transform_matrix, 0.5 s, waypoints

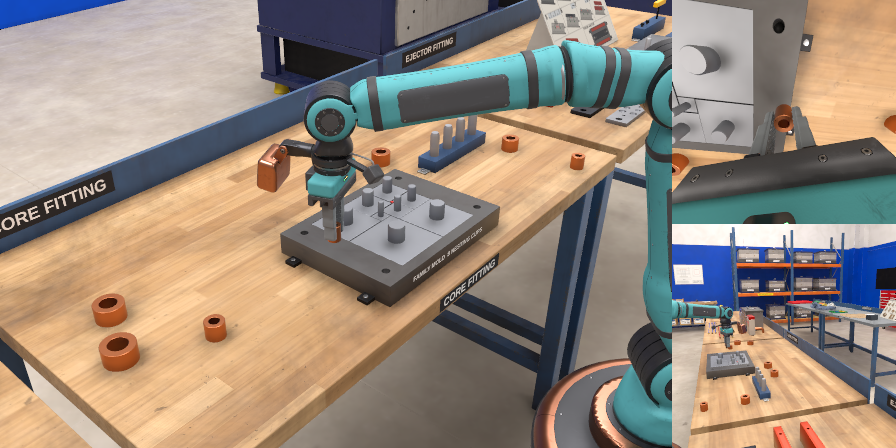R 574 429 960, 0 0 -100, -33 94 0, 23. Camera -150 1231 1619, 57 -64 -51, -75 -66 -2
matrix: -0.944 -0.330 -0.001 0.574 -0.330 0.944 0.002 0.429 0.000 0.002 -1.000 0.960; gripper: 0.023

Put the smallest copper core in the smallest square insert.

matrix: -0.944 -0.329 0.003 0.595 -0.329 0.944 -0.006 0.271 -0.001 -0.007 -1.000 0.979; gripper: 0.000
